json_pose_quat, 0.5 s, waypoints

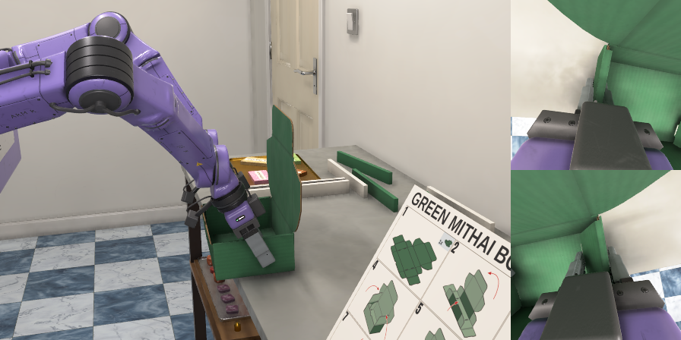R 607 -140 39, 46 -1 -89, -5 -100 -1, 45. L 616 74 23, 45 -1 -89, -4 -100 0, 13. Base. Camera 376 -1270 539, 18 94 -27, 98 -20 -3
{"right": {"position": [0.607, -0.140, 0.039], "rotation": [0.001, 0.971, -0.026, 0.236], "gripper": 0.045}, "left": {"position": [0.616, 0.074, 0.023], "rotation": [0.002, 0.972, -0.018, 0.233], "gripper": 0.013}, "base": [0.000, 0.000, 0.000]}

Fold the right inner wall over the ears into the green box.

{"right": {"position": [0.608, -0.154, 0.040], "rotation": [0.076, 0.968, -0.010, 0.241], "gripper": 0.027}, "left": {"position": [0.618, 0.073, 0.020], "rotation": [0.003, 0.970, -0.020, 0.241], "gripper": 0.004}}
